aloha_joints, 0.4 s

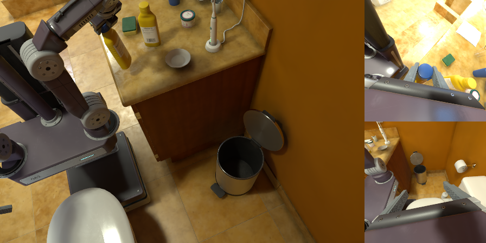R joints 15 17 83 50 97 65, 409 -73 980, -3 79 -61, 99 12 11, 110. L joints 104 -12 87 -38 105 95, -138 340 1057, -56 -19 -80, -45 89 10, 40. Torso joints 418. Camera 689 369 1671, -49 12 -87, 38 92 -9
[1.817, -0.206, 1.519, -0.658, 1.825, 1.651, 0.36, 0.253, 0.292, 1.446, 0.870, 1.691, 1.127, 1.00, 0.418]

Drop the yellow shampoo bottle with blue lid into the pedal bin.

[1.768, -0.225, 1.419, -0.526, 1.774, 1.455, 0.28, 0.253, 0.292, 1.446, 0.871, 1.691, 1.127, 1.00, 0.418]
